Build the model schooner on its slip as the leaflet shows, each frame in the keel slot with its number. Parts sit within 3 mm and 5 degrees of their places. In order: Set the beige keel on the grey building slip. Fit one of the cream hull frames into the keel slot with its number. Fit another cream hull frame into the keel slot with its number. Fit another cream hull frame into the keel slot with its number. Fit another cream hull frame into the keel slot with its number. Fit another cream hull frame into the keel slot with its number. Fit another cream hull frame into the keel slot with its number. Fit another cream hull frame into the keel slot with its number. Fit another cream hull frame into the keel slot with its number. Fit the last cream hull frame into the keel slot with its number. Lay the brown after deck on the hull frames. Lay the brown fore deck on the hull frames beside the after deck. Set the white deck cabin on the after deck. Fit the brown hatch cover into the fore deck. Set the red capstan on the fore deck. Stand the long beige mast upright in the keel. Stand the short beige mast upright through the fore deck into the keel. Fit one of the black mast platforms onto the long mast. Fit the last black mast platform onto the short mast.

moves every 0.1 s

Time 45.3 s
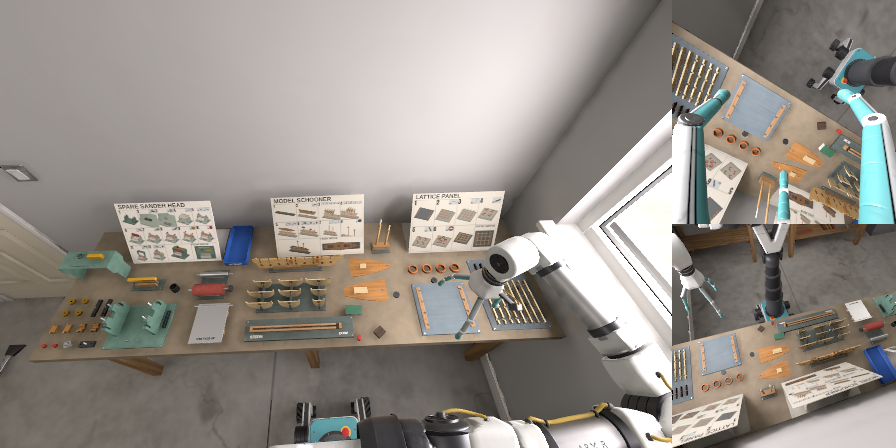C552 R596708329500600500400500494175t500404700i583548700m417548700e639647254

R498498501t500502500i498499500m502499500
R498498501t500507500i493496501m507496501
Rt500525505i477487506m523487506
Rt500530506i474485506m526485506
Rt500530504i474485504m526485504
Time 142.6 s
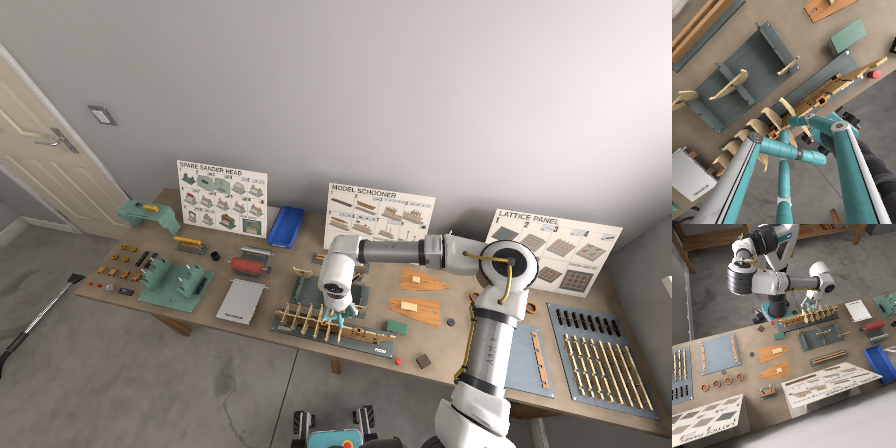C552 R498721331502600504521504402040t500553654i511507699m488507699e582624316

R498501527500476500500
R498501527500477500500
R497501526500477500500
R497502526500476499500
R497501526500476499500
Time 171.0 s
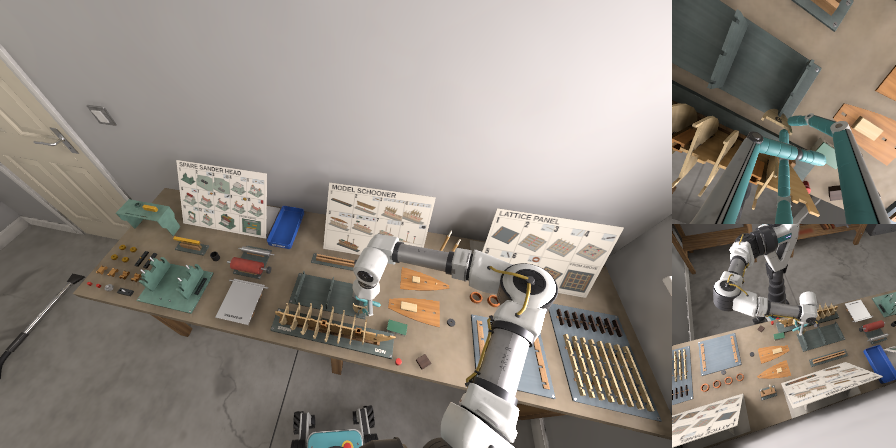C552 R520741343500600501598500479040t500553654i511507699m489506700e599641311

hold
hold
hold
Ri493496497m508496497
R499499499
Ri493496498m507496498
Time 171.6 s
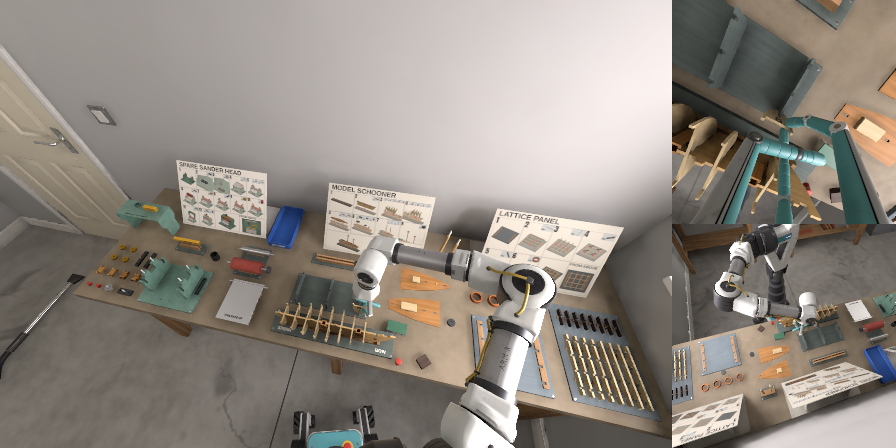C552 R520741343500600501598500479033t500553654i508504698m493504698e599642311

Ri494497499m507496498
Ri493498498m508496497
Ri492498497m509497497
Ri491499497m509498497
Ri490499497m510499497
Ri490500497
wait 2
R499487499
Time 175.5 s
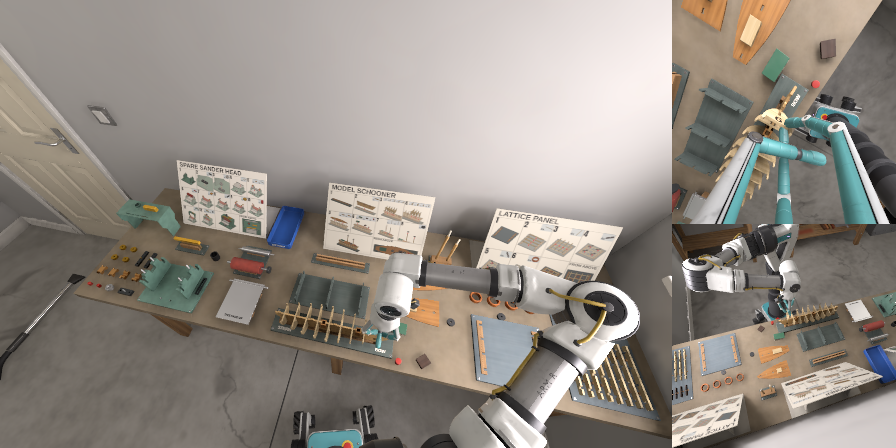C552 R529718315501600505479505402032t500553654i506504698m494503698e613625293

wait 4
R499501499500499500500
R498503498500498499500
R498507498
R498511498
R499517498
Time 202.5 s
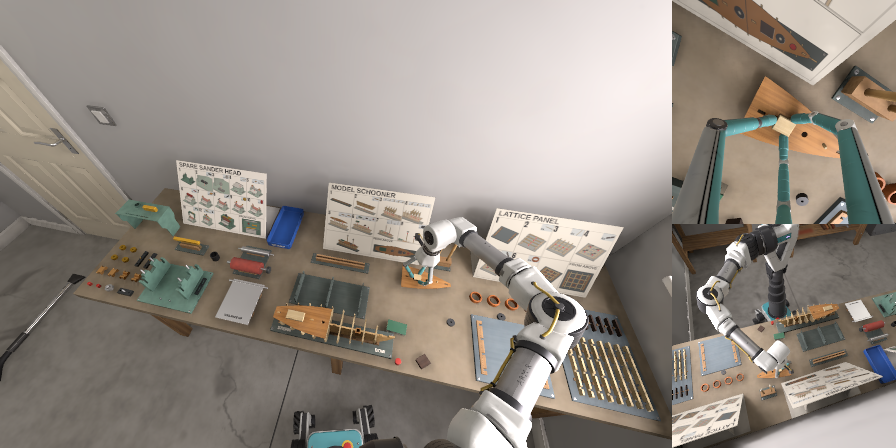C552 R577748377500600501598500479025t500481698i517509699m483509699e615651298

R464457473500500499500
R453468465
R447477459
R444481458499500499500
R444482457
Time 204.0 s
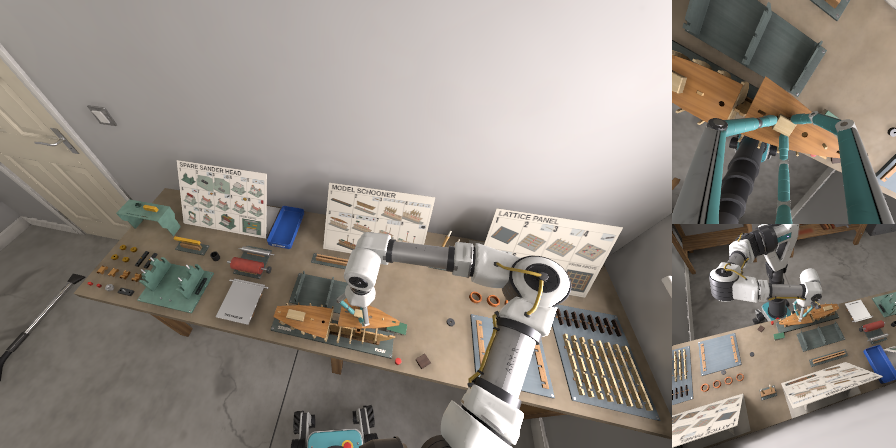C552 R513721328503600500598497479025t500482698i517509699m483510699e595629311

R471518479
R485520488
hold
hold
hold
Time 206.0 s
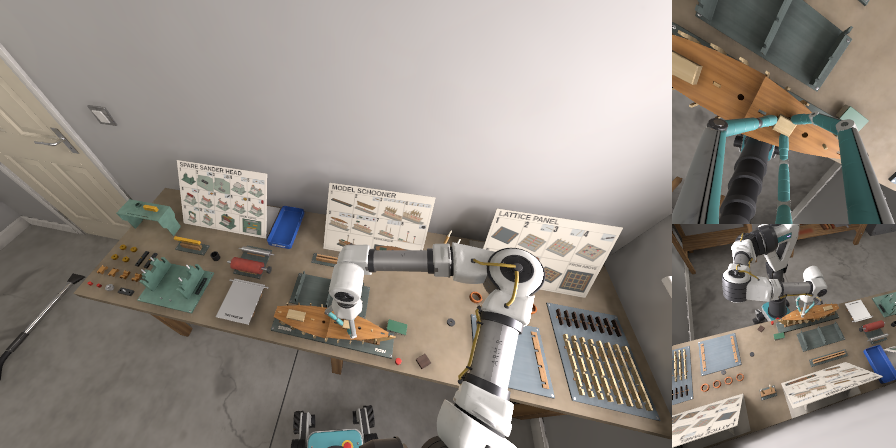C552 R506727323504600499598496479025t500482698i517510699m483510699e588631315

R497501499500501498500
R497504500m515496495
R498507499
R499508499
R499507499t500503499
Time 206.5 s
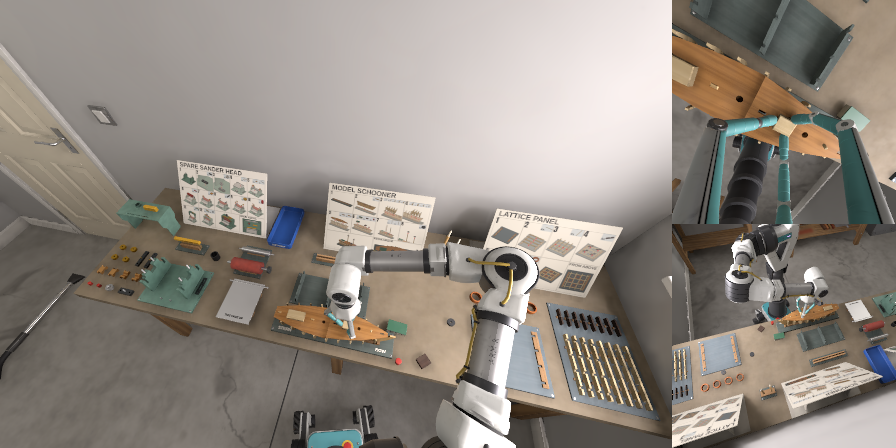C552 R506729323505600499597495478025t500482698i517510699m483510699e586632316

R499504499i486496495m515497495
hold
Ri485495495m515496495
hold
hold
R499499499
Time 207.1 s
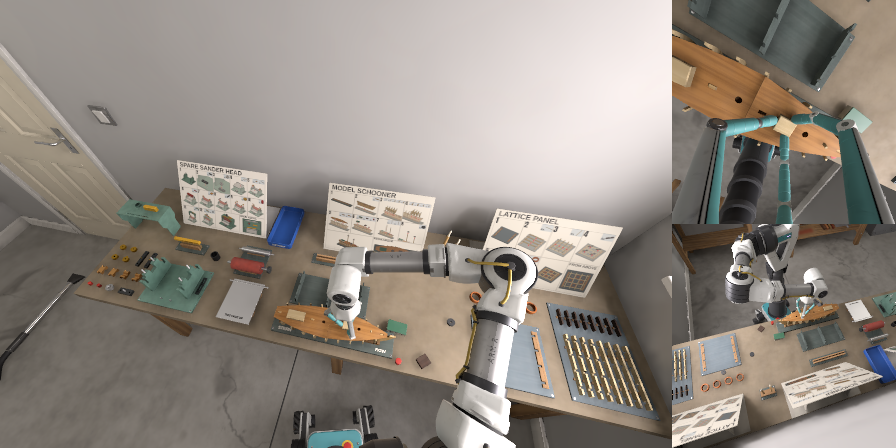C552 R505730323505600499597495478025t500482698i517510699m483510699e586632316

R499497499
R499496499
R499495499
R499495499i485496495
Re501496498
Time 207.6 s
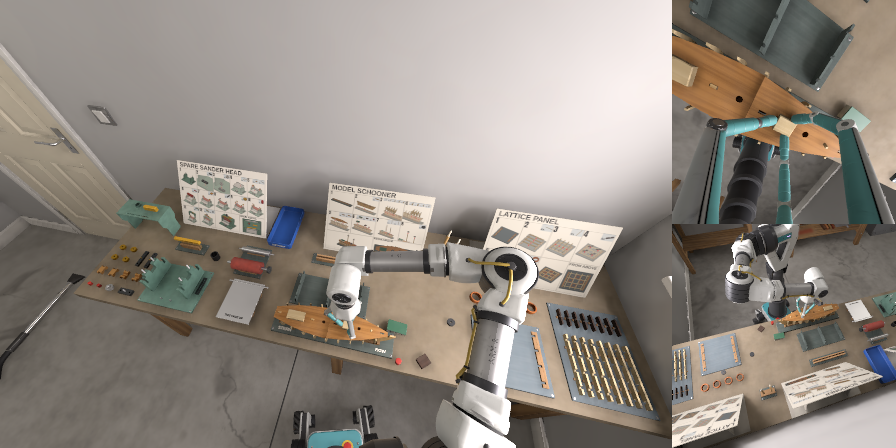C552 R506729323505600499597495478025t500482698i517510699m483510699e586632316

hold
hold
Rt500502500
Ri485497495
hold
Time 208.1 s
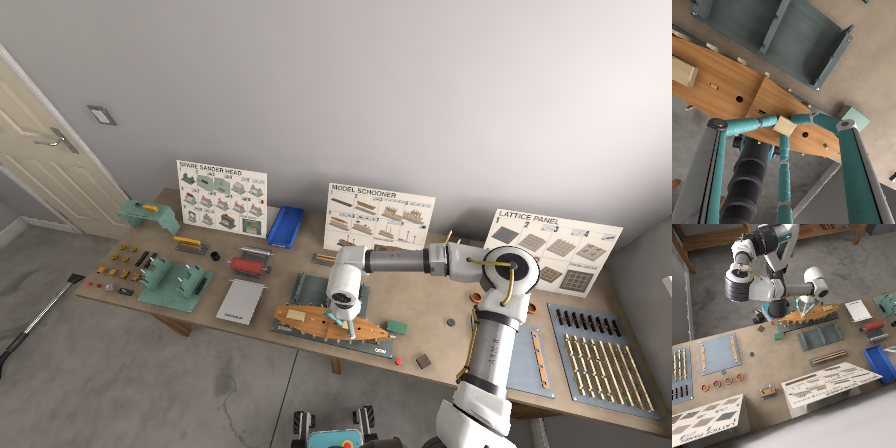C552 R505729323505600499597495478026t500481698i517510698m483510699e586630316

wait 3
R499500499
R499502499500500501500
R499503499
R499504499500501501500
hold
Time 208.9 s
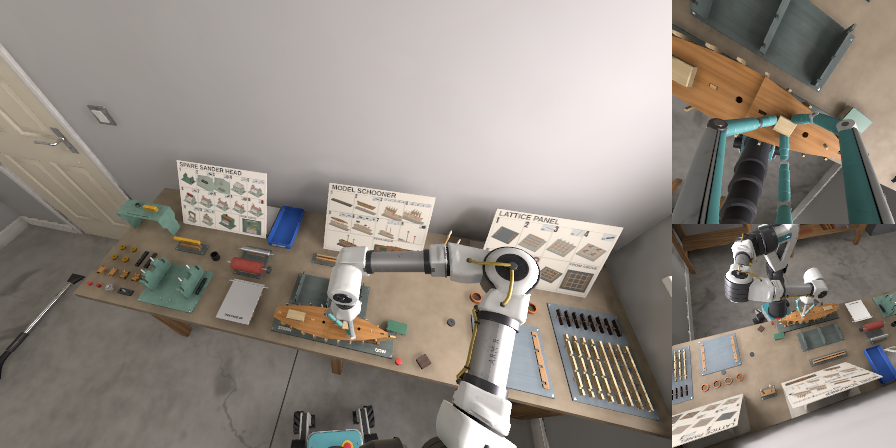C552 R505730323504600499597496478026t500481698i517510698m483510699e587631316

Rm515495495
hold
R501501499
R500501499
hold
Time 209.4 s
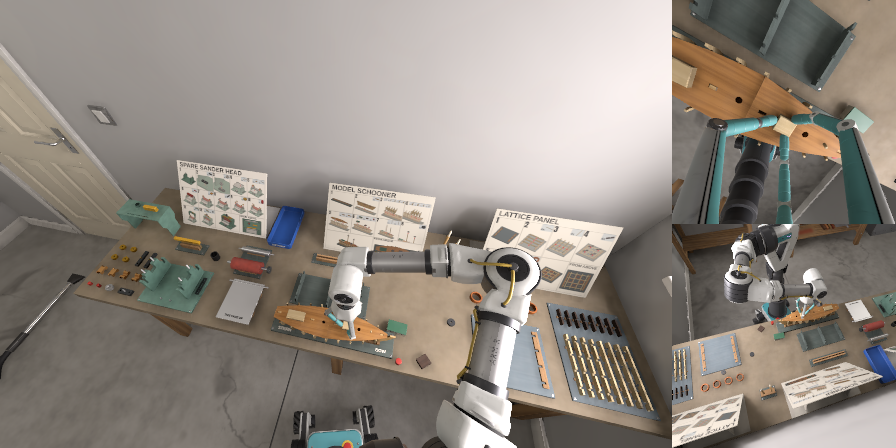C552 R505730323503600499597497477026t500482698i517510698m483510699e587632316

R499501499
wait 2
R499499499
R499498499
R499496498
R499495498
Ri484497495m515496495
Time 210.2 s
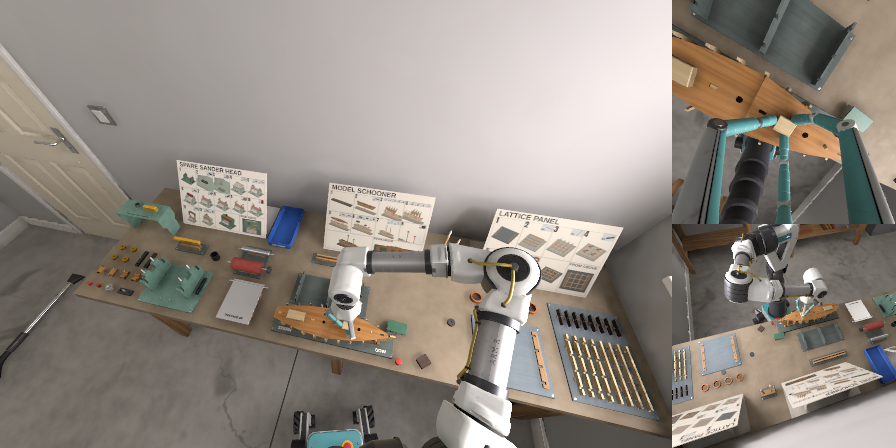C552 R505729322504600499597496477026t500481698i517510698m483510699e587631315

hold
hold
Ri485497496
hold
hold
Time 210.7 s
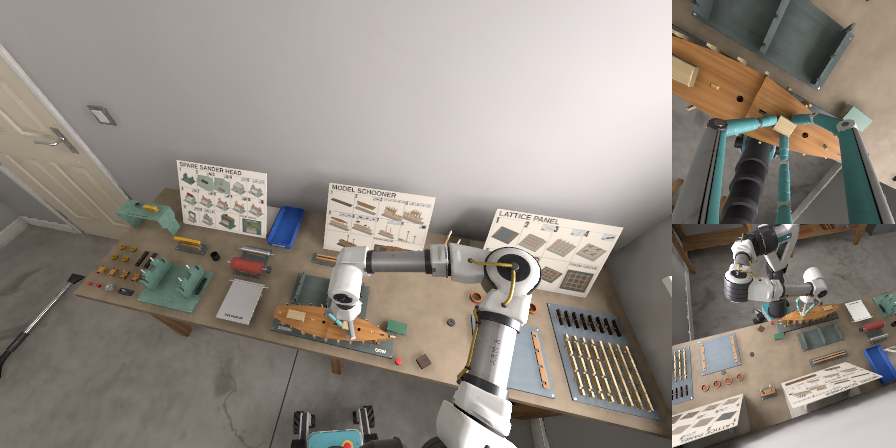C552 R505729322504600499597496477026t500481698i517510698m483510698e587631315

hold
Ri484496495
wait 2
R499500499500499500500i485497495
R499501499500498500500
R499502499
R499503499i485497496
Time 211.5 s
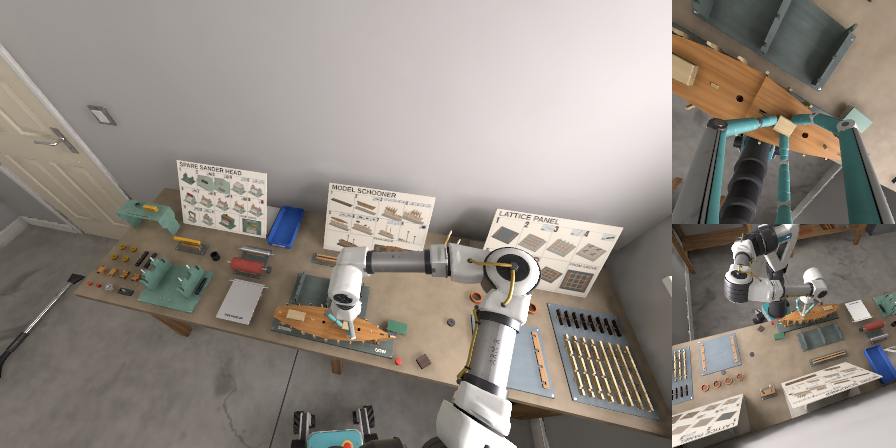C552 R505730322504600499598496479026t500481698i517510698m483510698e587631316

hold
R498501499
R499501499i484496495
R501501499
R501501499i485496496
R500501499
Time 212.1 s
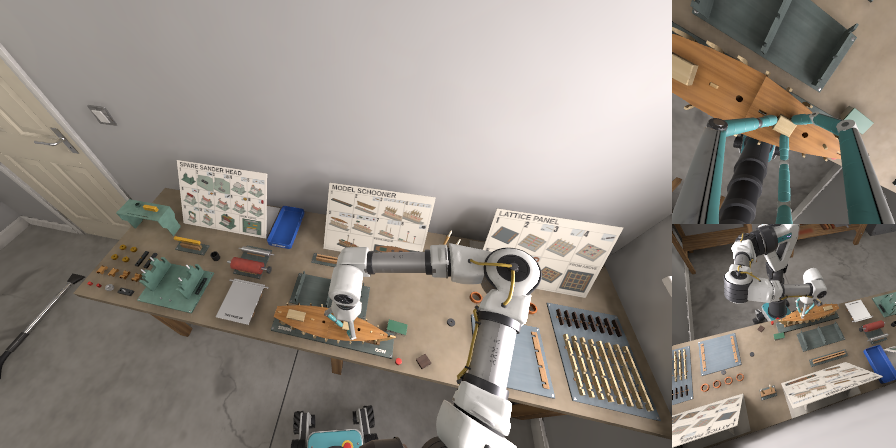C552 R506730323503600499598497479026t500481698i517510699m483510698e587632316

hold
R499501499
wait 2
R499500499
R499498499
R499497499
R499495499
Ri485496495
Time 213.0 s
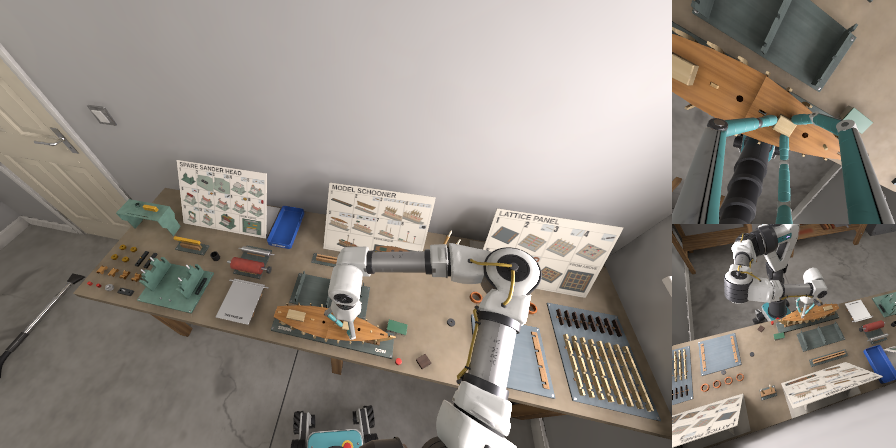C552 R505729322504600499598496479026t500481698i517510699m483510698e587632316

hold
hold
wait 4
R499500498
R499501498
R499502498
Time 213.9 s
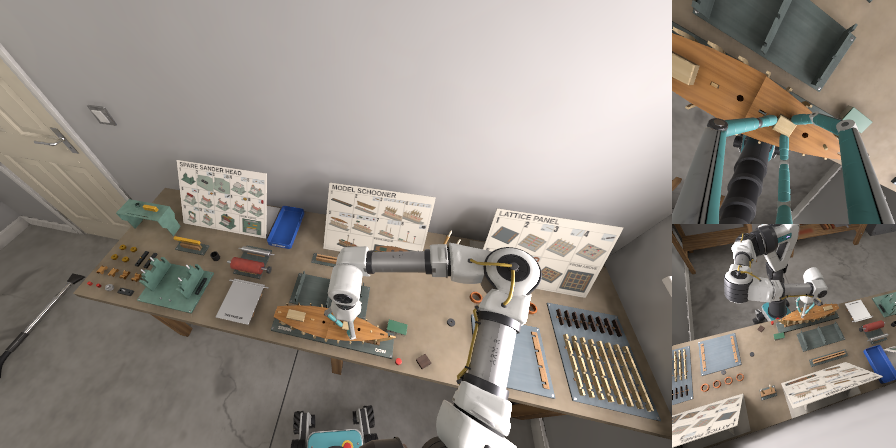C552 R505729322504600499598496479026t500481698i517510699m483510698e587631316

R499503499
R498502499
hold
R499501499m515496495
R500501499
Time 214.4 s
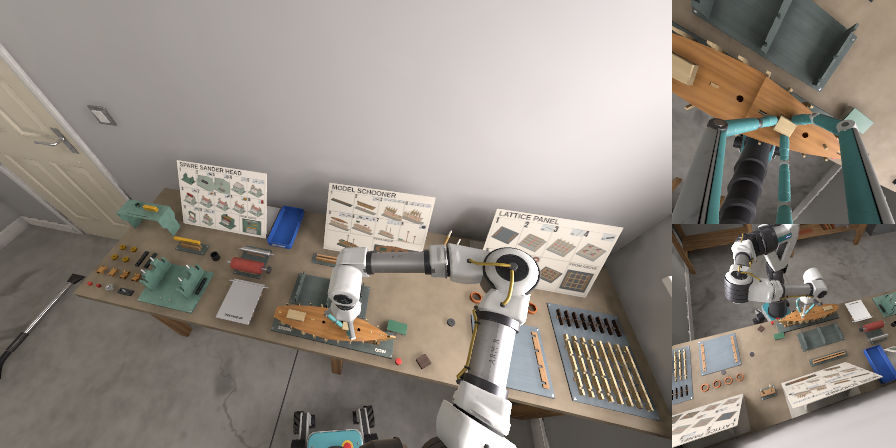C552 R505730322504600499598496479025t500482698i517511699m483511698e587632316

hold
R499501499
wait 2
R499500499
R499498499
R499497500
R499495500
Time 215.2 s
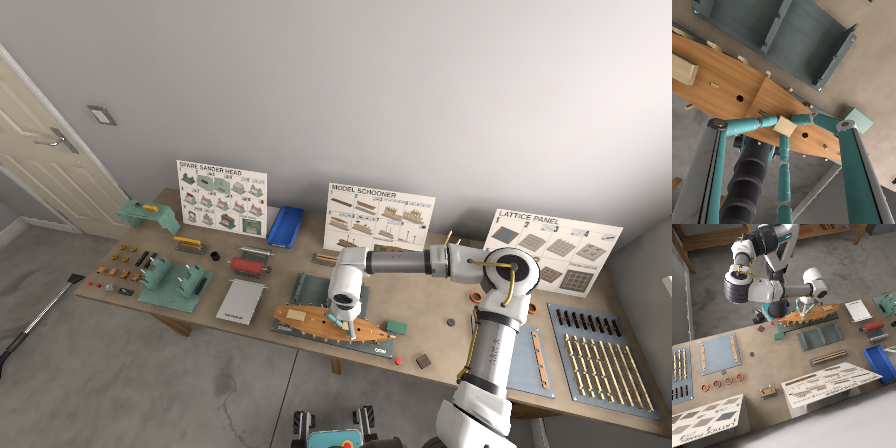C552 R505730322504600499598496479026t500481698i517510699m483510698e587632316

hold
hold
hold
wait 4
R499500499501500500500
R499501499
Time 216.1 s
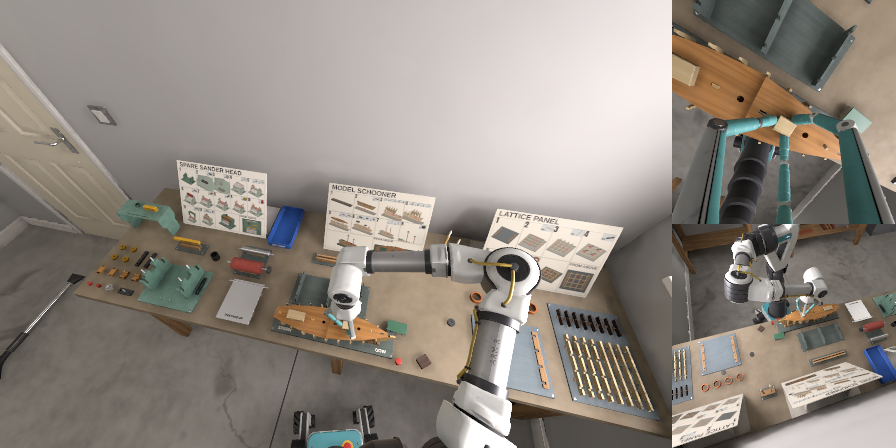C552 R505729322504600500598496479026t500481698i517510699m483510698e587632316

R500502499
R499503499
hold
R498501499
R499501499
R500501498
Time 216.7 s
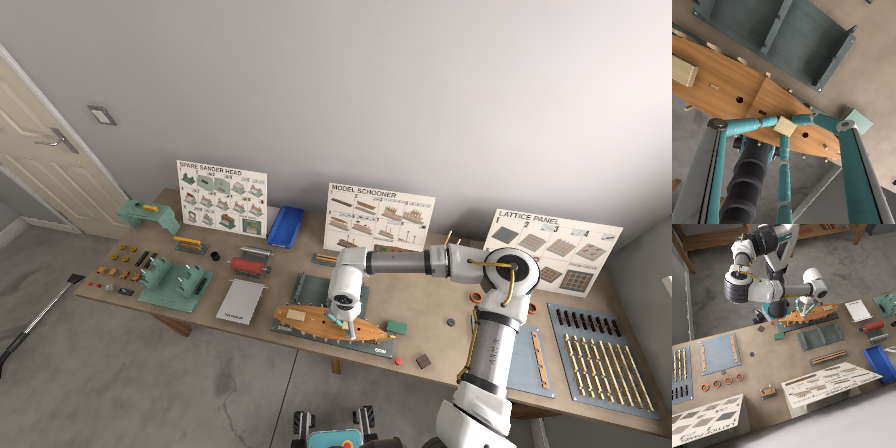C552 R505730323504600500598497479025t500482698i517510699m483511698e587632316

hold
R500501499500500499500
R499501499
hold
hold
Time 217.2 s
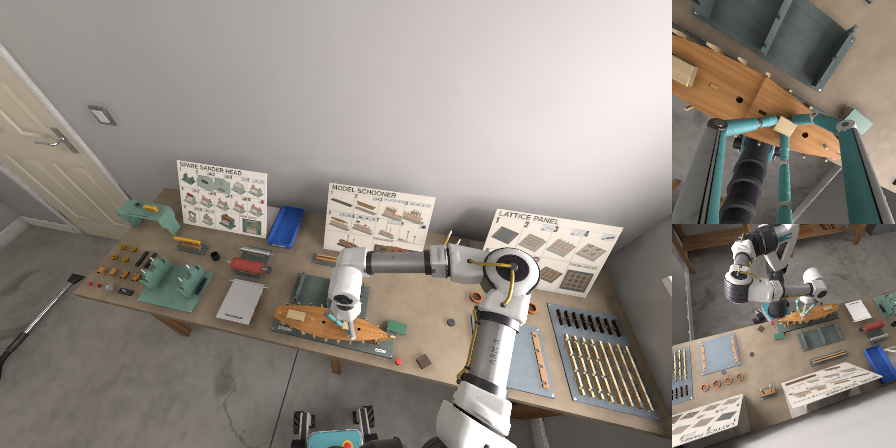C552 R505730323504600500598496479026t500482698i517510699m483511698e587632316

R500500499
R500498500
R500497500
R499496500
R499496499
Ri485496495
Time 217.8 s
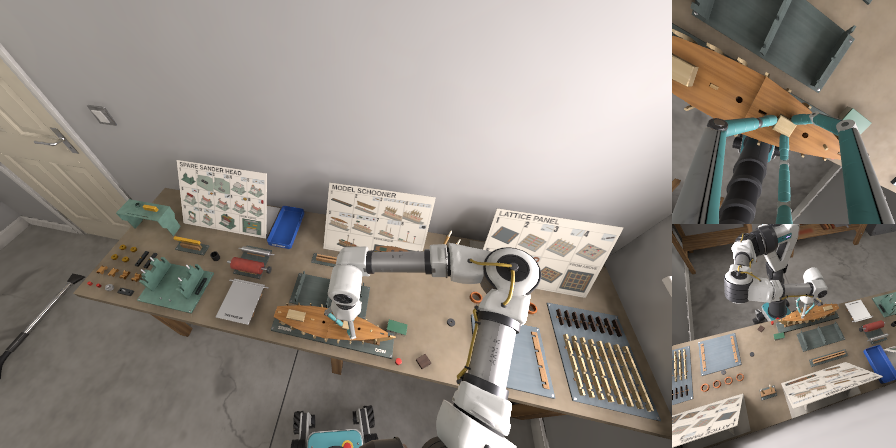C552 R505729323504600500598496479026t500481698i517510699m483510698e587632316

hold
hold
Rm515497496
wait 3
R499501499
R499502499
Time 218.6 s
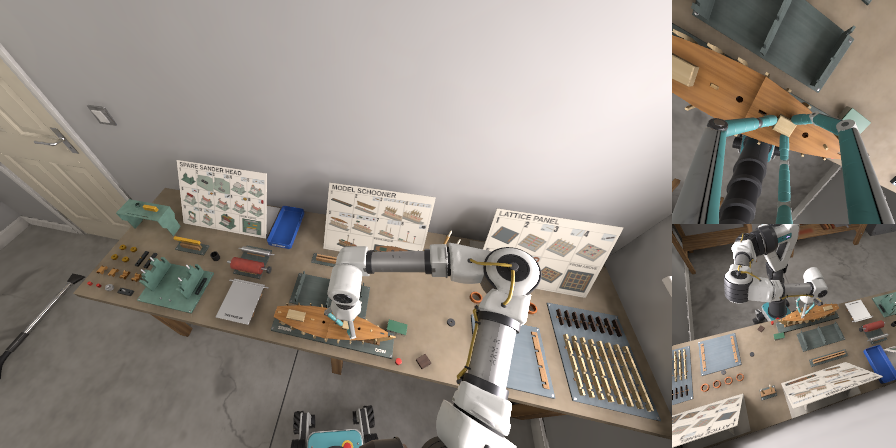C552 R505729323504600500598496479026t500481698i517510698m483510699e587632316

R499503499
R498502499
hold
R499501499m515496495
R501501499
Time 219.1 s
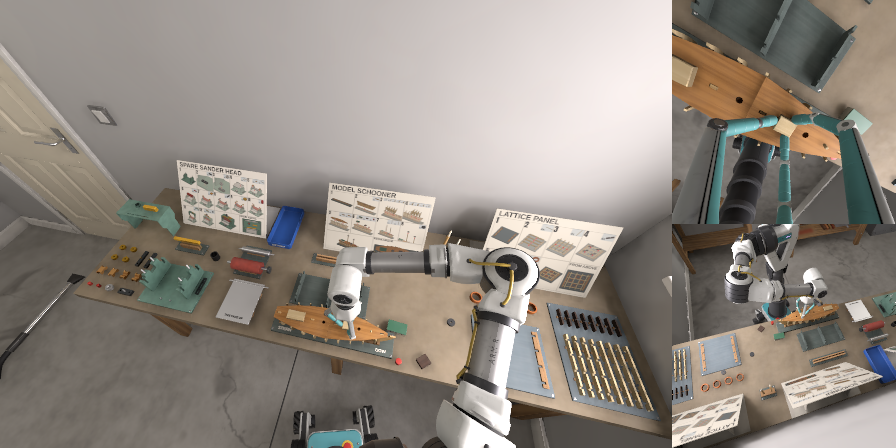C552 R505730323504600500598496479026t500482698i517511698m483511699e587632316

R500501499
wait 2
R499500499
R499498498
R499497498
R499495498
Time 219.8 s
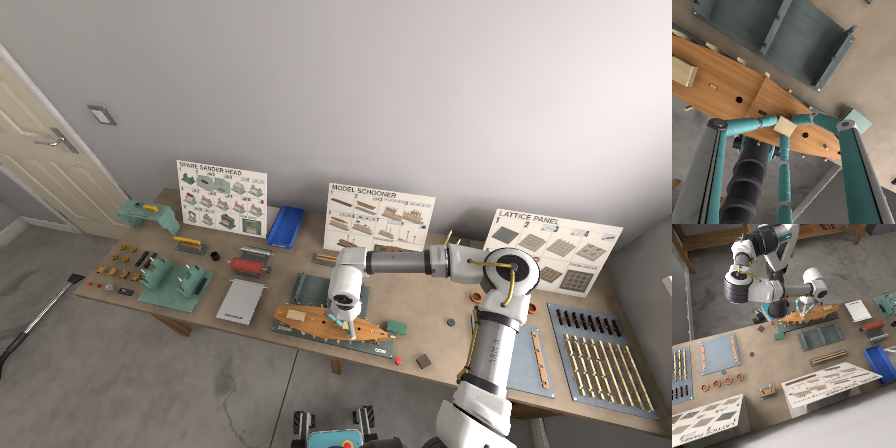C552 R505730323504600500598496479026t500481698i517510698m483511698e587632316

hold
hold
hold
hold
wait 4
R499500498500501500500
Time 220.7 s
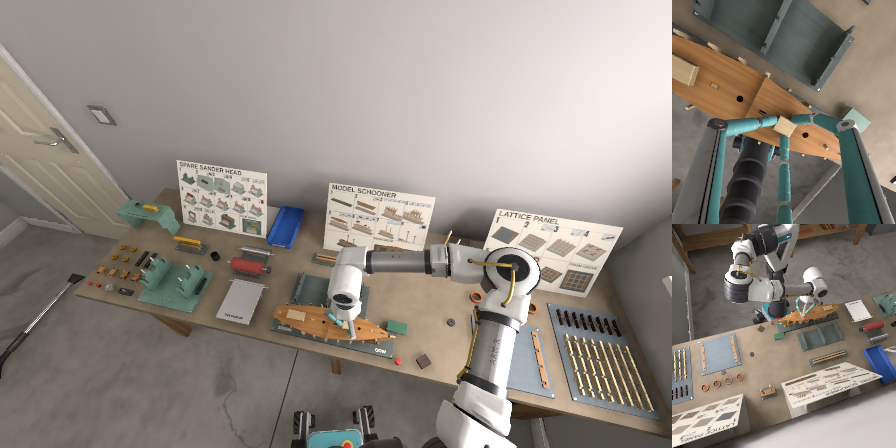C552 R505729322504600500598496479026t500481698i517510698m483511698e587632316

R498501498
R498502498e501501500
R499503499e500501500
R499502499e502499499
R498501499
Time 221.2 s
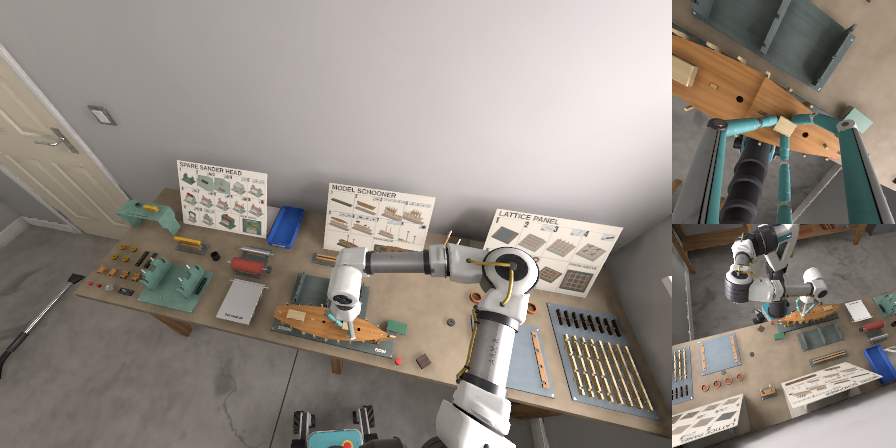C552 R505730323504600500597496478026t500482698i517510698m483511698e587632316

R499501499
R500501499t501501500
Rt501501500i485497496
hold
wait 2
R499500499
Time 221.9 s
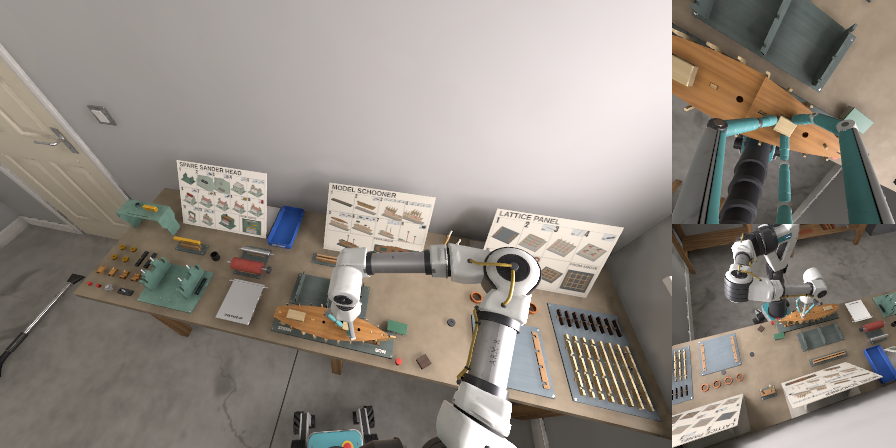C552 R505730322504600500598496478026t500482698i517510699m483511698e587631316

R499498499
R499497499i484496495
R499495499
hold
hold
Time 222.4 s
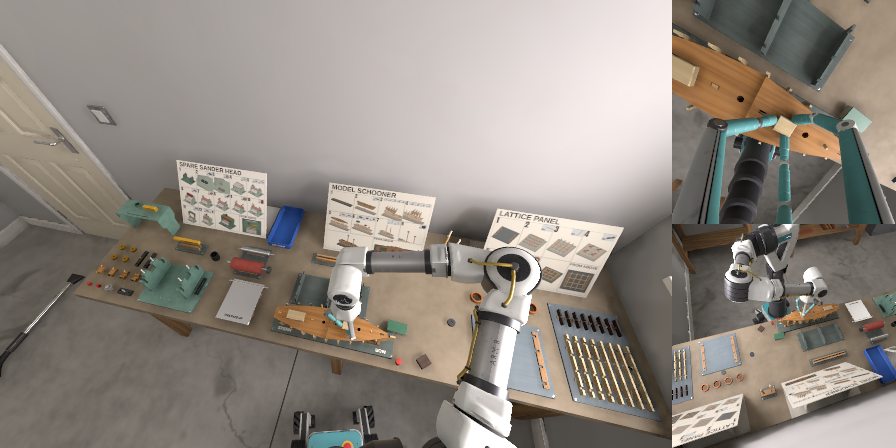C552 R505729322504600500598496478026t500481698i517510699m483510698e587630315

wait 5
R499500499
R499501499
R500503499
R499503499
R499502499
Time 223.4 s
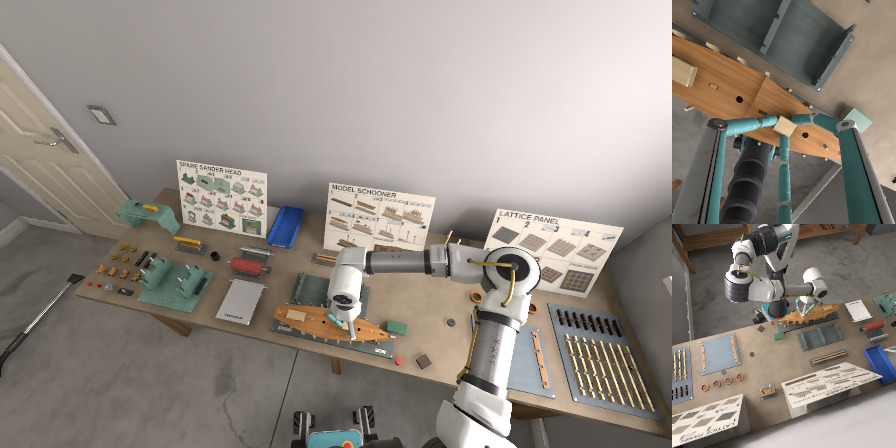C552 R505729322504600500597496478026t500481698i517510699m483510698e587631315

R498501499
R499500499
R501500499
R500499499
hold
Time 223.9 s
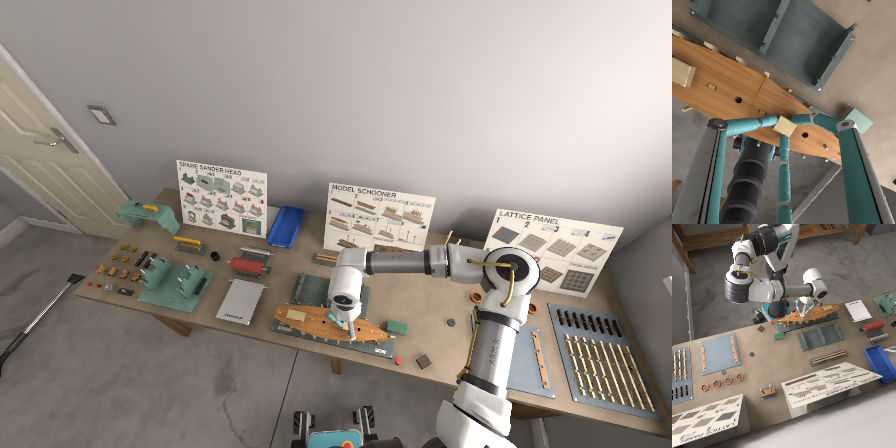C552 R506730322504600500597496478026t500481698i517510699m483510698e587631315

R498499499t501502499
Rt501502499
hold
R499499499t501502500
Rt501502500
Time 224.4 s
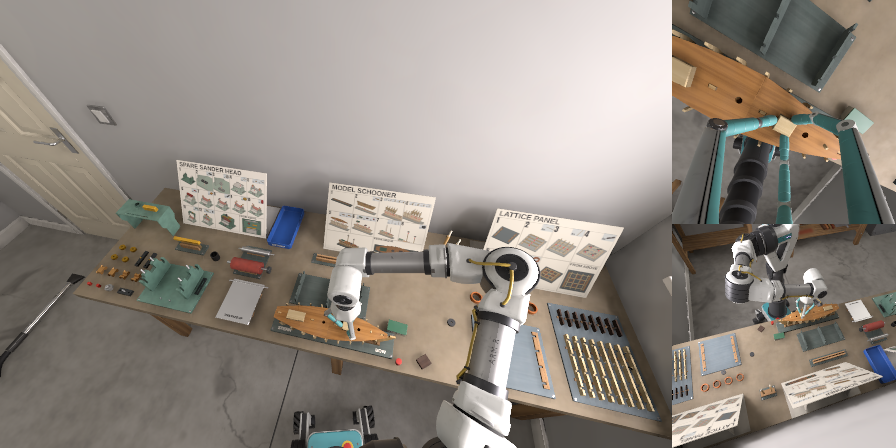C552 R505730322504600500597496478026t500481698i517510699m483510698e587631316

Rt501502500
hold
R500499499501500501500t501502499
R500499499501499502500t501502499
R500499499501498502500t501502499
